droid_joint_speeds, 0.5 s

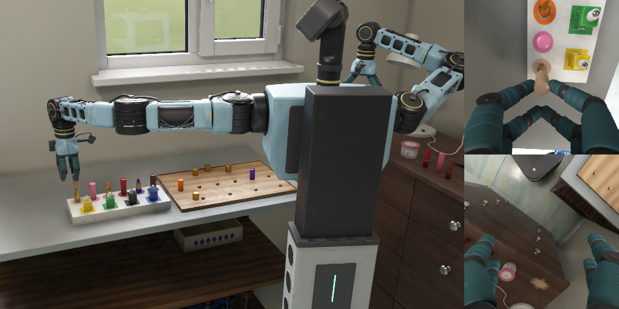R joints 121 57 -95 107 112 -105 -3, 422 -239 1121, 0 0 -100, 57 82 0, 112, tips 19 -66 131, 19 66 131, -19 66 131, -19 -66 131. L joints 93 97 -102 56 95 -83 -20, 276 733 905, 0 0 -100, -93 -36 0, 12, tips 19 14 130, 19 -14 130, -19 -5 127, -19 5 127. Torso joints 681. Base. Camera -1201 407 1552, 92 -12 -36, -11 -99 3

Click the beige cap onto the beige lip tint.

[0.00, 0.00, 0.00, 0.00, 0.00, 0.00, 0.00, 0.00, 0.000, 0.000, 0.000, 0.000, 0.000, 0.000, 0.000, 0.000, 0.000, 0.000, 0.000, 0.000, -0.04, -0.03, -0.06, -0.04, 0.07, 0.08, -0.02, 1.00, 0.000, 0.000, 0.000, 0.002, 0.000, -0.002, 0.000, 0.000, 0.000, 0.000, 0.000, 0.000, 0.000, 0.000, 0.000, 0.000]
